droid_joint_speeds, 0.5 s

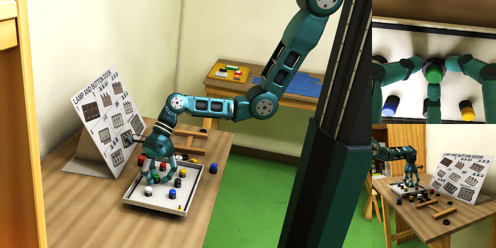R joints 9 12 80 31 -67 126, 499 -10 46, 0 0 -100, -77 -64 0, 33, tips 0 -25 152, 21 12 152, -22 13 152. Torso joints 844. Base. Camera 683 971 696, -24 -88 -42, -97 22 9

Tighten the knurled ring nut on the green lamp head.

[0.04, 0.49, -0.78, 0.12, -1.09, -1.88, 0.75, 0.000, -0.003, 0.002, 0.000, 0.000, 0.000, -0.002, 0.002, 0.000, 0.000, 0.000, 0.000, 0.000]
